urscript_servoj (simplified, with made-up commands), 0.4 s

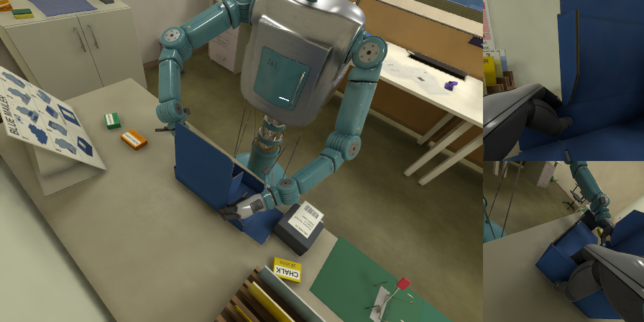R joints 68 30 -89 71 102 -50 -63, 488 -111 22, 0 -5 -100, -2 100 -5, 4, tips 16 39 122, 21 58 124, 5 59 124. L joints 28 20 -29 69 83 -20 -16, 596 114 46, 26 -69 -68, -94 -1 -35, 0, tips 17 -44 122, 21 -56 124, 6 -54 123. Torso joints 335. Base. Camera 902 276 728, -58 -27 -77, -56 81 15
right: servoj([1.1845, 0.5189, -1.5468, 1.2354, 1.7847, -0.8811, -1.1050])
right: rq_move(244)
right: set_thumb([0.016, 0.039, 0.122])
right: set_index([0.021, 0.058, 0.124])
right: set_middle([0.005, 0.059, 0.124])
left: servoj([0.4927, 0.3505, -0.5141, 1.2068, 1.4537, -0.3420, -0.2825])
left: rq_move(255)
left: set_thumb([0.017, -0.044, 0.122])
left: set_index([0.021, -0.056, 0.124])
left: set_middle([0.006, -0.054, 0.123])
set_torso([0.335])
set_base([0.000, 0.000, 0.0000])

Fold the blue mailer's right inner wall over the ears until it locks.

right: servoj([1.1812, 0.5138, -1.5465, 1.2247, 1.7859, -0.8819, -1.1122])
right: rq_move(255)
right: set_thumb([0.016, 0.046, 0.120])
right: set_index([0.020, 0.053, 0.122])
right: set_middle([0.004, 0.060, 0.124])
left: servoj([0.4925, 0.3433, -0.5167, 1.1868, 1.4595, -0.3433, -0.3007])
left: set_thumb([0.017, -0.068, 0.110])
left: set_index([0.019, -0.029, 0.110])
left: set_middle([0.005, -0.041, 0.115])
set_base([0.000, 0.000, -0.0002])
